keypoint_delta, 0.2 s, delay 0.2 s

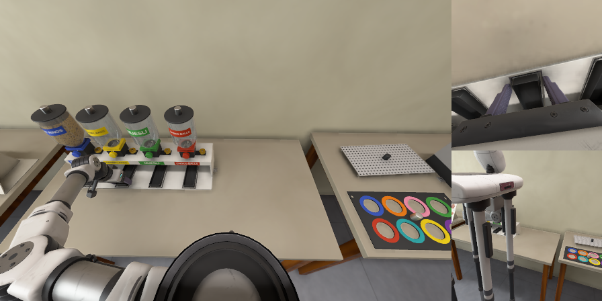R -490 701 421, 0 96 28, -100 0 2, 65. Base. Head 1 49. Camera 730, 0 75 66, 100 0 0

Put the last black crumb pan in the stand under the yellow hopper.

R500449458515499502485498503
